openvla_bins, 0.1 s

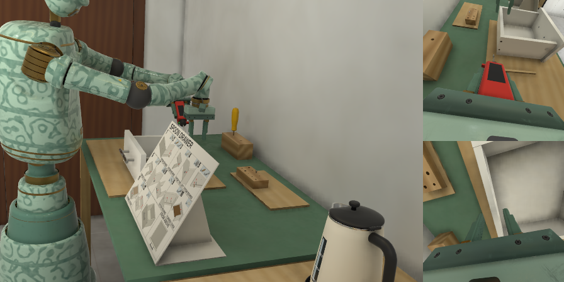R -54 -16 1814, -9 96 27, -94 2 -35, 41. L -135 -115 2117, 19 78 -60, -97 5 -25, 42. Base. Camera 644, 7 -96 -28

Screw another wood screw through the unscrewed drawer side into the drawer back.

128 128 128 128 128 128 96 123 133 132 114 126 124 73 128 128 128
